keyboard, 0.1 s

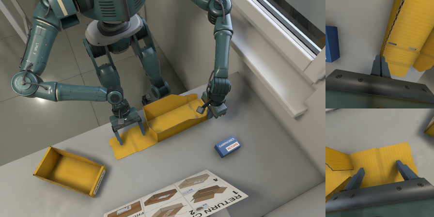R -143 889 373, 23 85 -48, -90 0 -43, 90. L 194 875 469, -1 100 -3, -46 2 89, 2. Base. Camera 907, -1 87 50, 100 1 0

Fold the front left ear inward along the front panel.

L> a3 w4 q7 x1
